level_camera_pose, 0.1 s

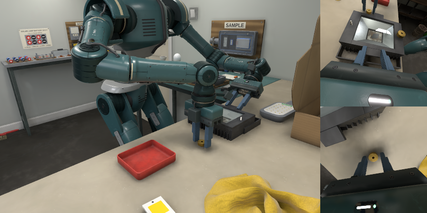R 116 355 597, 0 100 -1, 59 0 -81, 38. L 270 324 790, -63 57 -53, -64 0 77, 39. Base. Camera 375, -1 37 93, 100 3 0
R529589399500600499559500419038 L568581448437557447436500577039 B500500500

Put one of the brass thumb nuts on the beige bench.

R529582399500600499549500413038 L568581447438557447435500576000
